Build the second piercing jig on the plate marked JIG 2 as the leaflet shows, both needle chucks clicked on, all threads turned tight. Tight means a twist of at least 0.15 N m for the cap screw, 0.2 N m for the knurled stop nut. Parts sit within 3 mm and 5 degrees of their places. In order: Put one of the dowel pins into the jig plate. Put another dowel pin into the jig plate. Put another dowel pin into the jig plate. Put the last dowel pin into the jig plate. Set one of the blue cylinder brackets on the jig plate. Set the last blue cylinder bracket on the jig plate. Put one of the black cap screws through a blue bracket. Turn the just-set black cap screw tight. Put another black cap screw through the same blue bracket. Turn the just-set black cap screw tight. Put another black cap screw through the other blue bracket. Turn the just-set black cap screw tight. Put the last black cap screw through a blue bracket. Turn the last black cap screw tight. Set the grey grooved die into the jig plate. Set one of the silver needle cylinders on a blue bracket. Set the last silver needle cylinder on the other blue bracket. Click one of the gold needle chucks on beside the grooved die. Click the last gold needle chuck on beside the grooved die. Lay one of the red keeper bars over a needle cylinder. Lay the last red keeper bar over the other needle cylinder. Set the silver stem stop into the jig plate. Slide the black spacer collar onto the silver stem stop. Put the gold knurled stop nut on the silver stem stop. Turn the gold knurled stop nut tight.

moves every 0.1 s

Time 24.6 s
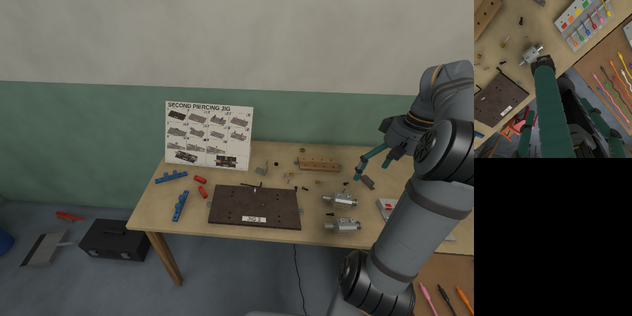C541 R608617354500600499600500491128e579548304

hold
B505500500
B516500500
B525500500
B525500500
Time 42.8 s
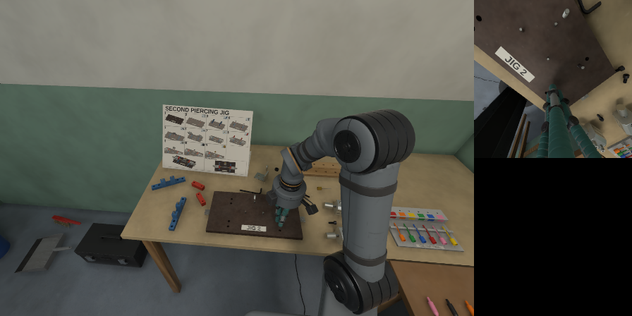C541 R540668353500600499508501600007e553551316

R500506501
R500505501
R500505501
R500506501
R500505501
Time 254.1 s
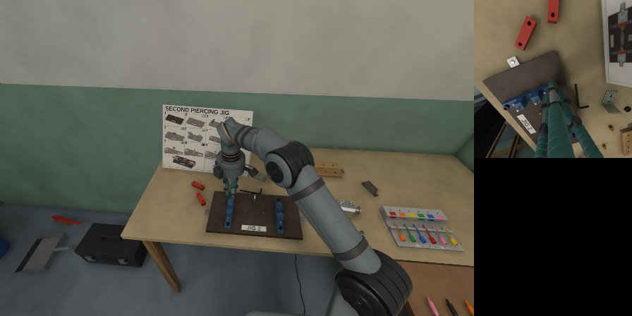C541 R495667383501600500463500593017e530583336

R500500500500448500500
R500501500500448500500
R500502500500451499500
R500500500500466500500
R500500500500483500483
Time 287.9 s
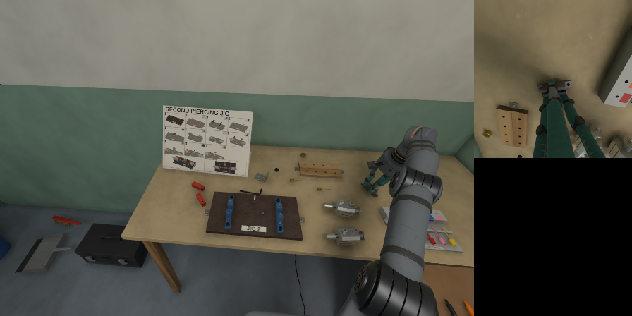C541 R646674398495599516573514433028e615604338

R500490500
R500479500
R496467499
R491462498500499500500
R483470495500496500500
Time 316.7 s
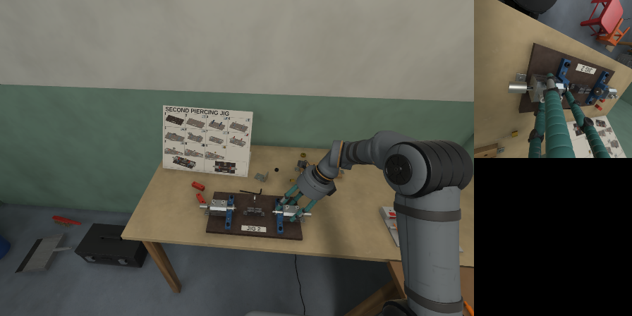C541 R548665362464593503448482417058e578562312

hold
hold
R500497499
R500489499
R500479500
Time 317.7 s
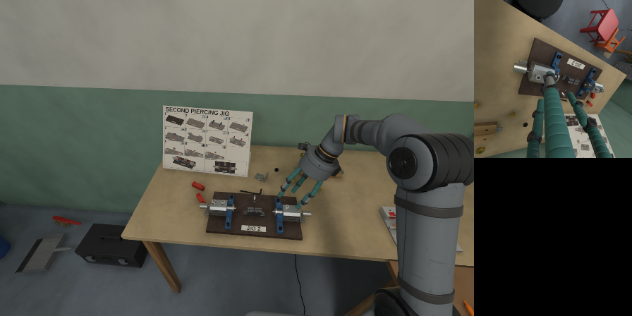C541 R549648367470595497456483412067e576558313

R511515535493473486500
R512520538495471484500
R513520538497471484500
R513520538498472483500
R514521539500472483500
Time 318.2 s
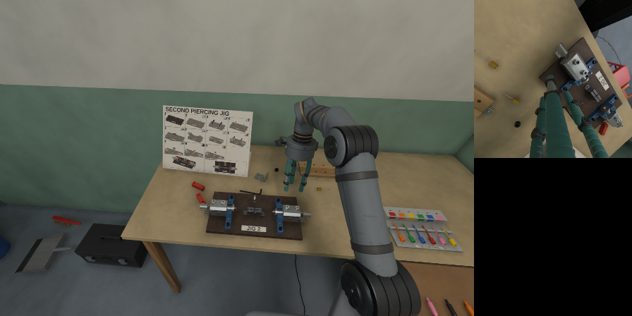C541 R556657386503598480500480402050e561574343

R513520541502471483500
R514518540504472484500
R512517537506474485500
R511515532506477487500
R507511525504482491500
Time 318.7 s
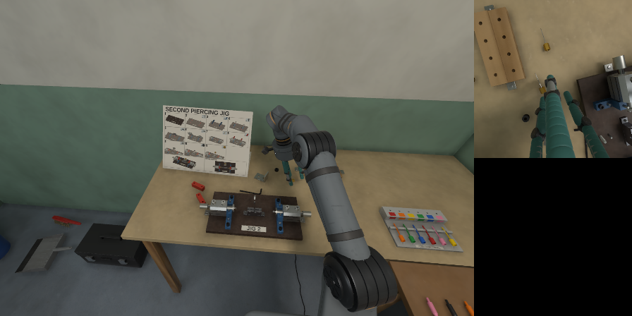C541 R563666406536593495541480411050e548585353

R505507518503488494500
R503504511502493496500
R501503504501497498500
hold
hold
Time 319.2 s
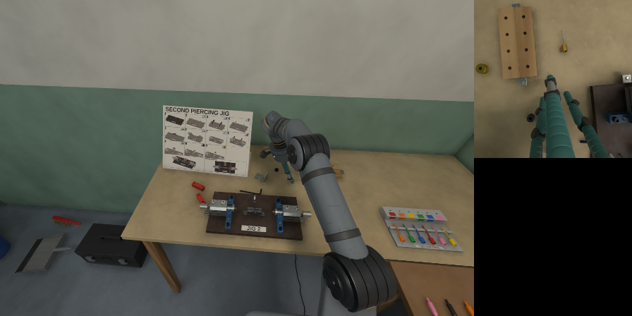C541 R564668411542591502550479416050e546587354

hold
hold
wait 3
R504505502500499500485
R507511503
R508514502500499500500
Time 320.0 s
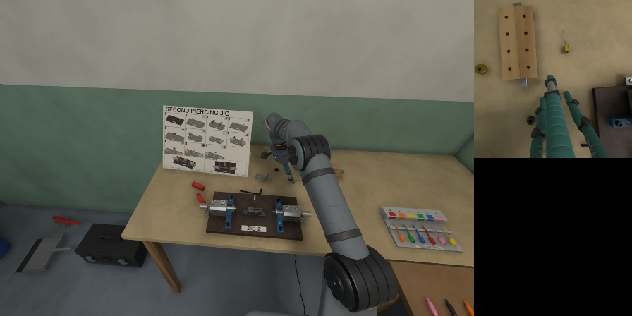C541 R566670412542591503551479417046e547589354

R505514501e505510501
R502510500
R501505500500500500465
hold
hold
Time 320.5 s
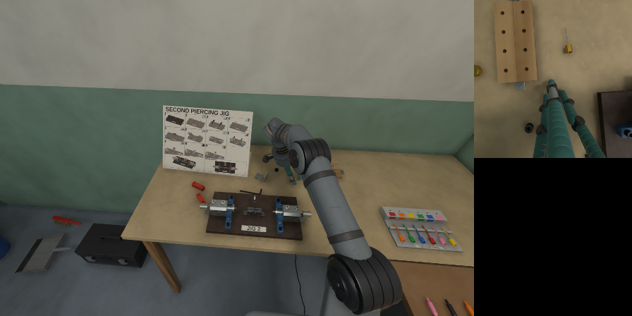C541 R567675412542591503551478417024e549592355

hold
hold
hold
hold
hold
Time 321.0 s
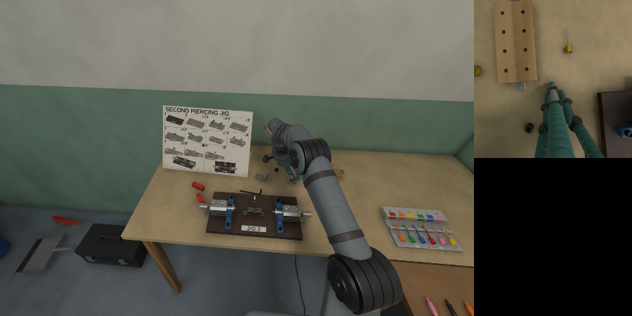C541 R567675412542591503551478417019e549592354

R500491500
R497481498
R486477489500501500500
R473479479499502500500
R461484470499503500500
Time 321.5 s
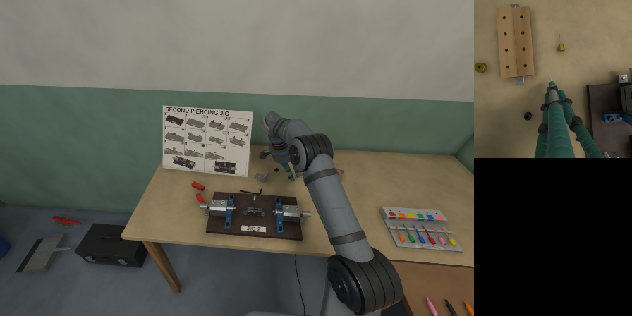C541 R561666407542591503550479416019e546585350

R454490465499504500500
R452493463499504500500
R451493463499504500500
R451493463498504500500
R451493463498504500500
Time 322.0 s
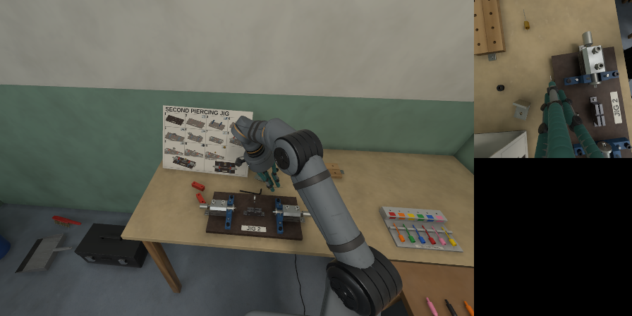C541 R538662390542591500546479413019e533576340

R451493463499504500500
R452493463499503500500e474497484
R455495465499503500500e475500486
R460497469499503500500e476501489
R472507479499503500500
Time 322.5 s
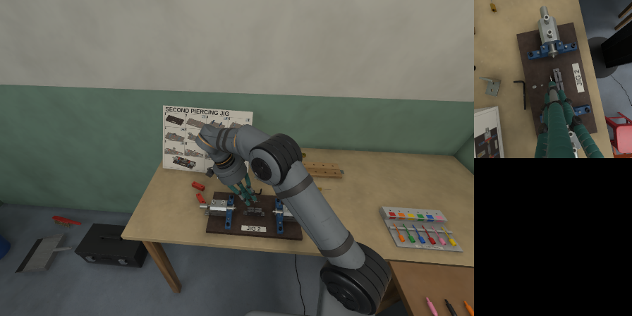C541 R510658369542591497540478411019e519574331

R485515489
R495514496
R499508499
hold
R500501500
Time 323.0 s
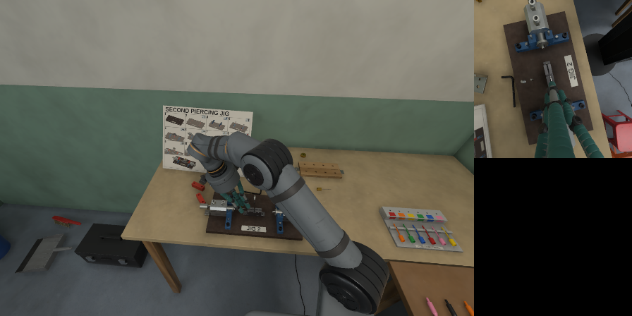C541 R506663366542590496538478410019e516577331

hold
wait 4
R500501501
R499502502500499500500
R499504502
R499505501
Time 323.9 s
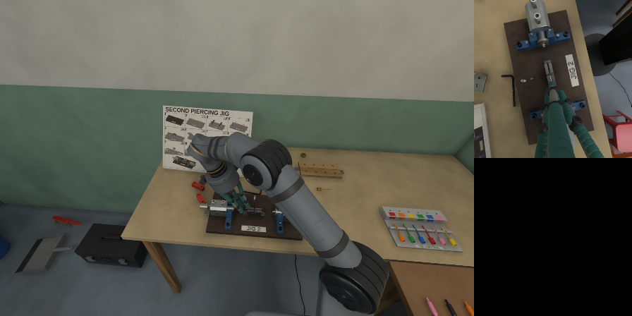C541 R506664367542590496539478411019e516578332

R500506500
R499505500
R497502500
R495500500
R494500500
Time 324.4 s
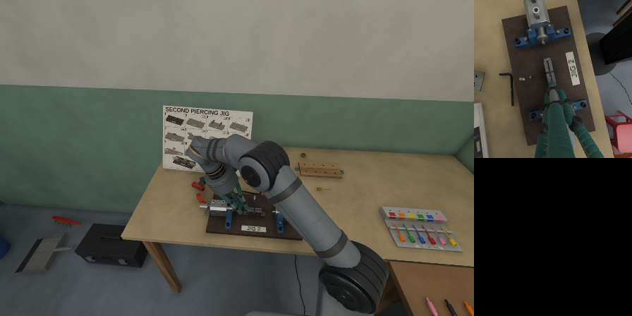C541 R505666367542591496539478411019e515579332

R494500501
R494500501
R494500501
R495500500
R493500500500499500500
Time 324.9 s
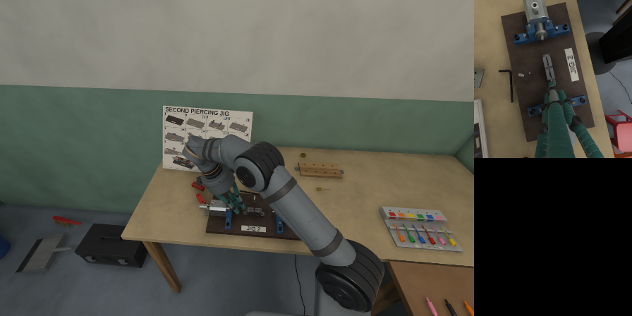C541 R502666367543590496539478411019e512580333

hold
R500500500
hold
R500500500500500501500
R499500500
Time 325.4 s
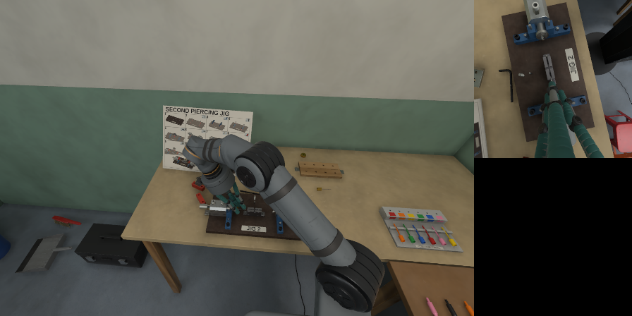C541 R503666367543590496539478411019e512580332

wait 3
R500500500
R501500500
hold
R502500500
hold
R503500499
hold
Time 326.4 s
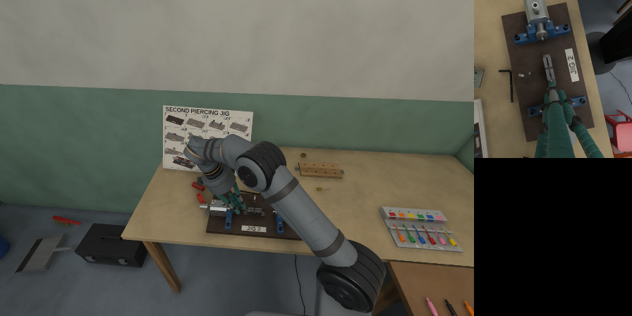C541 R503666367542591496540478411019e513580332

R500500500
hold
hold
hold
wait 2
R500500500500500500510
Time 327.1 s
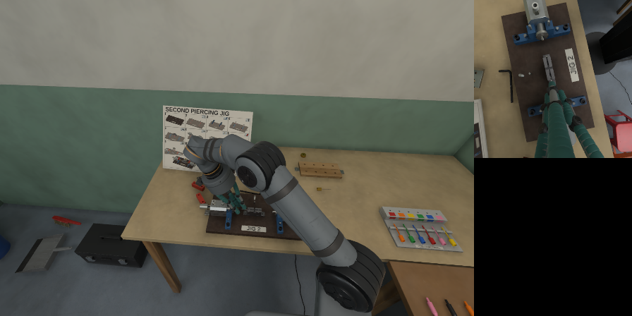C541 R503666367542591496539478411019e513580332

R500500500500500500508
hold
hold
R500498500
R500491500
